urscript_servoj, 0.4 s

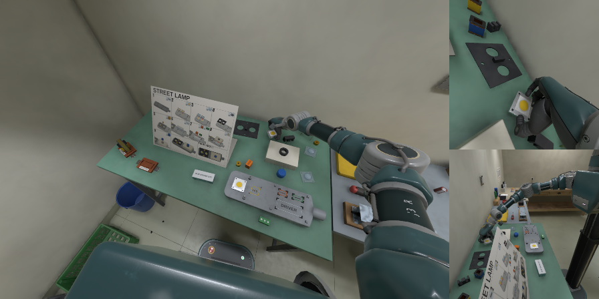R joints 74 29 -102 56 84 -28 7, 714 -136 879, 2 0 -100, 90 43 1, 29, tips 16 16 111, 16 77 111, 6 44 64, -9 41 58, -21 41 52. Torso joints 800. Base. Camera 127 11 1510, 56 12 -82, 20 -98 0
servoj([1.2837, 0.5050, -1.7827, 0.9711, 1.4636, -0.4813, 0.1156])
rq_move(178)
set_thumb([0.016, 0.016, 0.111])
set_index([0.016, 0.077, 0.111])
set_middle([0.006, 0.044, 0.064])
set_ring([-0.009, 0.041, 0.058])
set_little([-0.021, 0.041, 0.052])
set_torso([0.800])
set_base([0.000, 0.000, 0.0000])

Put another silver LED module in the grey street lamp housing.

servoj([1.3193, 0.7332, -1.7491, 1.5563, 0.8459, -0.7265, 0.9065])
rq_move(216)
set_thumb([0.017, 0.036, 0.105])
set_index([0.018, 0.058, 0.105])
set_middle([0.006, 0.045, 0.062])
set_ring([-0.010, 0.041, 0.057])
set_base([0.000, 0.000, -0.0006])
